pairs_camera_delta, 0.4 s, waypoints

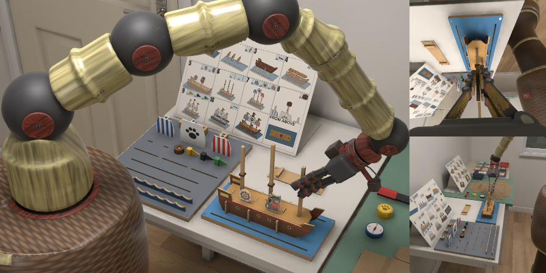R 235 118 1630, -55 43 72, -51 51 -69, 7. Base. Camera 1207, -2 -81 -59

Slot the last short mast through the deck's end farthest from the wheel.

position x=+1 y=-1 z=-1 rotation rx=+0.1 ry=+0.4 rz=+0.2 grip=+13 | base forward=-1 left=+0 turn_left=+0.0
